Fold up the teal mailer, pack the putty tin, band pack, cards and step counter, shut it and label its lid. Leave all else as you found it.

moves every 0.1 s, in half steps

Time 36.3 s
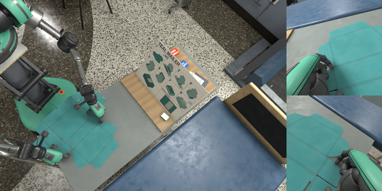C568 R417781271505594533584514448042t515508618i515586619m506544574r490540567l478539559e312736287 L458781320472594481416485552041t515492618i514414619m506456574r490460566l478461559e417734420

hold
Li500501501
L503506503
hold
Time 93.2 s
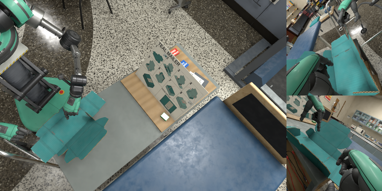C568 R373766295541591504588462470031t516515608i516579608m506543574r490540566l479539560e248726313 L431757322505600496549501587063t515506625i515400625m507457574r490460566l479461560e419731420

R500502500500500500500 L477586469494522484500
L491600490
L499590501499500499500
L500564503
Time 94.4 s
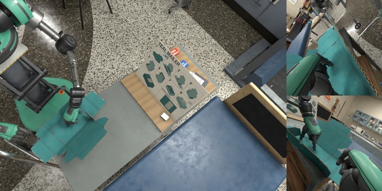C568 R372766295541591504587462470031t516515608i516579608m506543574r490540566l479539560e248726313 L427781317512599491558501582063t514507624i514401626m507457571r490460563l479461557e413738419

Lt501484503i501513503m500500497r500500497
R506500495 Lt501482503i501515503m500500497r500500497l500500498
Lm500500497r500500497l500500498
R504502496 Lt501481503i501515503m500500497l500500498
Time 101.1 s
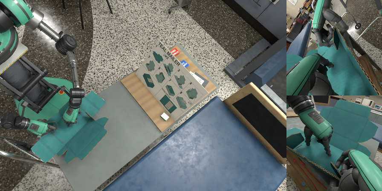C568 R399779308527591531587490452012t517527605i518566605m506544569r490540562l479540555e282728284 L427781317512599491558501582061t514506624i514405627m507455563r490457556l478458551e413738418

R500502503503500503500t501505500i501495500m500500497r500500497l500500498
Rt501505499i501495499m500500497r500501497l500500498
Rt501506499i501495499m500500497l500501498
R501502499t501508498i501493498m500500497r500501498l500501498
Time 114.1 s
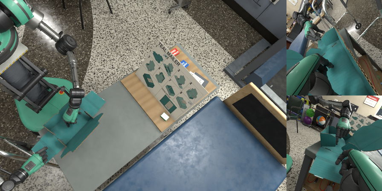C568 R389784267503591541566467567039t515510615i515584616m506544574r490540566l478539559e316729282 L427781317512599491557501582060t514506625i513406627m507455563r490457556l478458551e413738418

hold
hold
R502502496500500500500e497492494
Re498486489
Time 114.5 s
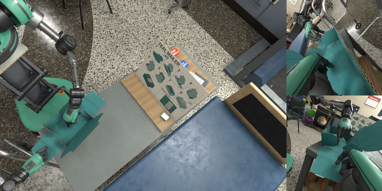C568 R389785267503591541565467568039t515510615i515584616m506544574r490540566l478539559e316728281 L427781317512599491557501582060t514506625i513406627m507455563r490457556l478458551e413738418

Re496480487
Re497478484
R501502499e498478486
Re498478486
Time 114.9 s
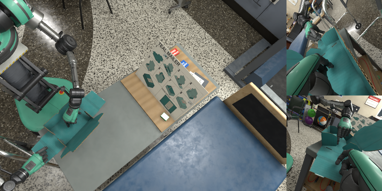C568 R389785267503591541565467568039t515510615i515584616m506544574r490540566l478539559e315724278 L427781317512599491557501582060t514506625i513406627m507455563r490457556l478458551e413738418

Re501476486
Re502478487
Re503478489
hold
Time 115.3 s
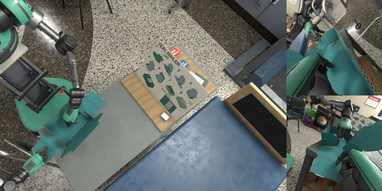C568 R389785267503591541566467568039t515510615i515584616m506544574r490540566l478539559e315719276 L427781317512599491557501582060t514506625i513406627m507455563r490457556l478458551e413737418

hold
hold
R508502509
R516502521 L501524501
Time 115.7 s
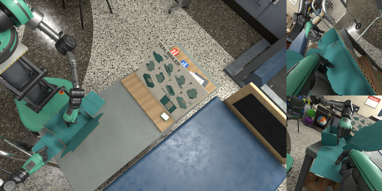C568 R390785268503591541566467568039t515510615i515584616m506544574r490540566l478539559e315719276 L427781316512599491557501582060t514506625i513406627m507455563r490457556l478458551e413737418

R522502524499500501500
R520498519
R510484508512500489500
R497466494527500476500
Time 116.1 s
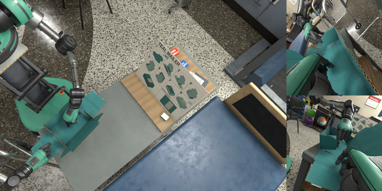C568 R393783272506590543565464567039t515510615i515584616m506544574r490540566l478539559e315719276 L427781316512599491557501582060t514506625i514406627m507455563r490457556l478458551e413737418

R495456491530500473500
R500450497527500476500
R507444507521502478500
R512440516514504479500e459510499
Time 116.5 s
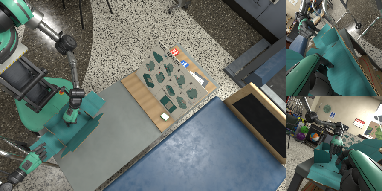C568 R393772273522578558556441558039t515510615i515584616m506544574r490540566l478539559e313721276 L427781316512599491557501582060t514506625i514407627m507455563r490457556l478458551e413737418

R516440526505508482500e443514503
R518442535498512483500t500500499e433508501
R522446542492516485500e432492497
R524454551486516488500t501501499e439482496
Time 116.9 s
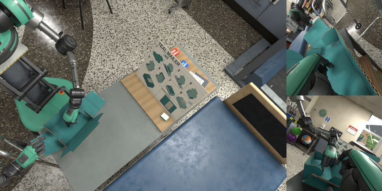C568 R397759280536575555552435555040t514509615i515584616m506544574r490540566l478539559e299722276 L427781316512599491558501582060t514506625i514407627m507455563r490457556l478458551e413738418

R531462555482514495500e456478494
R534472555479510503500t501501500e478476490
R530480543477504513500
R522480521473500524500
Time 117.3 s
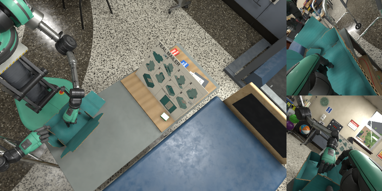C568 R403752291538584540557445561039t515510614i515584616m506544574r490540566l478539559e294717274 L427781316512599491557501582060t514505625i514407627m507455563r490457556l478458551e413738418

R501474486468498540500
R482472459465496548500
R485480462476498536500
R495494483
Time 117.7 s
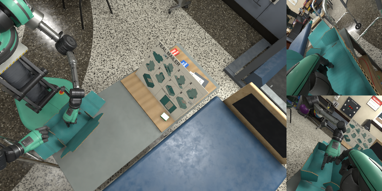C568 R400748285512597520567477570039t515510614i515584616m506544574r490540566l478539559e299709271 L427781316512599491557501582060t514505625i514407627m507455563r490457556l478458551e413738418

R500502494
hold
R499502496500506500500 L500520503
R486506491503534500500 L497494497503500500500
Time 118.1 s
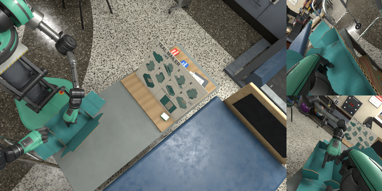C568 R400748285511597519569478569039t515510614i515584616m506544574r490540566l478539559e299708270 L427781316512599491557501582060t514505625i514407627m507455563r490457556l478458551e413738418

R471510486506560500500 L493468490500500500500
R475506490504546499500 L493464490i501502500
R487498498501518499500 Lt500509498i500490497m500502511r500502510l501502509
Lm500503509
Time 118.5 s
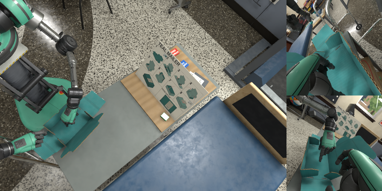C568 R396748283517597518586476546039t515510614i515584616m506544574r490540566l478539559e286703271 L426776315512599491558501582050t515498626i515411628m507456565r490458558l479459553e414737417

R503502500 Lm500502508
L500500500m500499503l500500502
hold
R496500501
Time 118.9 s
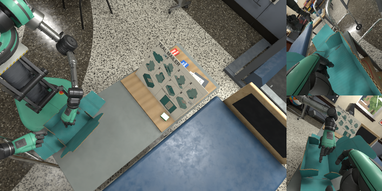C568 R396749283517597518586477546039t515510614i515584616m506544574r490540566l478539559e286703271 L426776315512599491557501582061t515506624i515405627m507457574r490459566l479461560e414737417

R497498503
hold
R500500500
hold
hold
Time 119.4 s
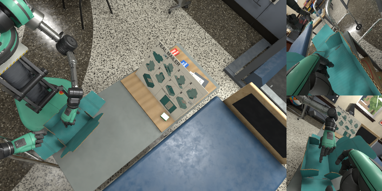C568 R396749283517597518586477546039t515510614i515584616m506544574r490540566l478539559e286703271 L426776315512599491557501582061t515506624i515404627m507456574r490459566l479461560e414737417

hold
Re500512503
Re501526507
Re501536510
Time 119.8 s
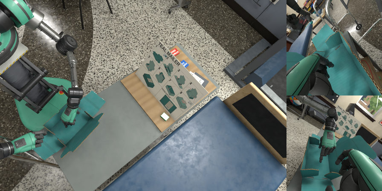C568 R396749283517597518586477546039t515510614i515584616m506544574r490540566l478539559e286705272 L426776315512599491557501582061t515506624i515404627m507456574r490459566l479461560e414737417

Re502540511
Re502544514
Re505546517
Re508552520
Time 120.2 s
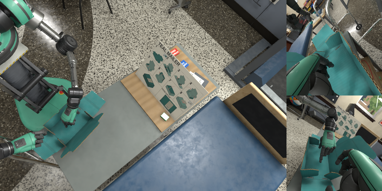C568 R396749283517597518586477546039t515510614i515584616m506544574r490540566l478539559e286714275 L426776315512599491557501582061t515506624i515404627m507456574r490459566l479461560e414736417

Re512556525
Re512546522
R500498500500500500500
hold
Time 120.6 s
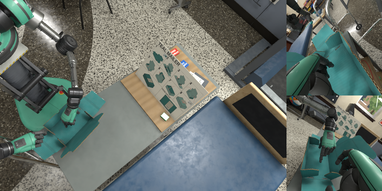C568 R396749283517597518586476546039t515510614i515584616m506544574r490540566l478539559e288723279 L426776315512599491557501582061t515506624i515404627m507456574r490459566l479461560e414736417

hold
hold
R482506492504536502500 L499460499
R464510484507570502500e401450506 L500422497
R454508485506580500500e395430509 L507410502
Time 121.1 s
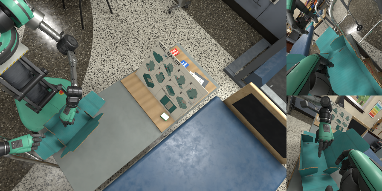C568 R392750281520597516595477522039t515510614i515584616m506544574r490540566l478539559e278718279 L426768315512599491558501582061t515506624i515404627m507456574r490459566l479461560e415734416

R461506492506576500500e420470524 L518422508
R464510493507578502500e442530550 L544448522
R461516487507582502500e460572569 L572478535
R456530481502582509500 L583494541501498499500
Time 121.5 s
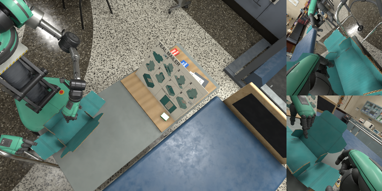C568 R384752279527596507591477466039t515510614i515584616m506544574r490540566l478539559e264721289 L435756319512599491557501582061t515506624i515404627m507456574r490459566l479461560e420729418

R454548479498576515500 L581502542
R468538486496550514500 L555500528
R486518494 L524502511
L503500500
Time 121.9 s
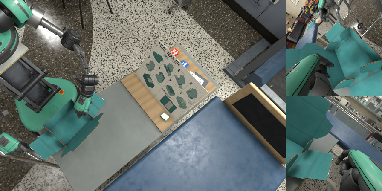C568 R377759275521598497574482436039t515510614i515584616m506544574r490540566l478539559e264730296 L447757325513599491557500582061t515506624i515404627m507456574r490459566l479461560e422727420

R497502500500502503500
R499500501
R501500501500500500500
hold
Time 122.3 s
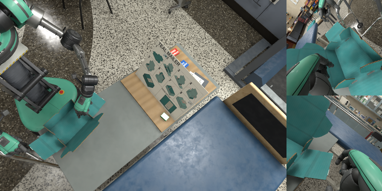C568 R377759275520598496574482435039t515510614i515584616m506544574r490540566l478539559e264730296 L447757325513599491557500582061t515506624i515404627m507456574r490459566l479461560e422727420

hold
hold
Li501495499m499500503
Lt500502500i503493499m499498518
Lt500504499i506492498m498480540
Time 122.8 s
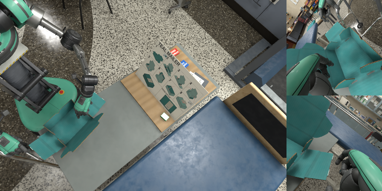C568 R377759275520598496574482435039t515510614i515584616m506544574r490540566l478539559e265730296 L447757325513599491557500582064t515508624i517400626m506456586r490459566l479461560e422727420

Lt500505499i507493498m500456544
Li506494499m501446532
Lm502457512
Lm501477501
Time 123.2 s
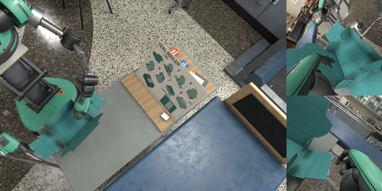C568 R377759275520598496574482435039t515510614i515584616m506544574r490540566l478539559e265730296 L447757325513599491557500582096t515512623i524395624m506400626r490459566l479461560e422727420

Lm500490499
hold
Rt500498502i500502502m500500502
Rt502493506i502509506m499502517
Rt501486509i505516509m498521540
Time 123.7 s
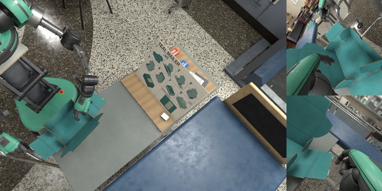C568 R377759275520598496574482435043t516507617i515587619m506543579r490540566l478539559e265730296 L447757325513599491557500582096t515512623i524394624m506394625r490459566l479461560e422727420

Rt499483507i505515506m499544545
Rt498486502i506509502m501554532
Rt501492500i505504500m502543512
Rt500496499i503503499m501524501
